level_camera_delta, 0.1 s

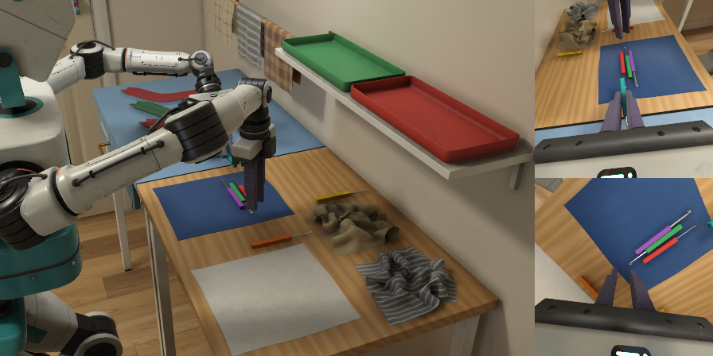R -25 722 1155, 1 100 1, 39 -1 92, 26. L -100 718 1384, 29 68 -67, -92 0 -39, 10. Base. Camera 1554, 0 50 87, 100 0 0

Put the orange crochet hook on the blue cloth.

R510500478500483500501 L510501470500500500497 B500500500
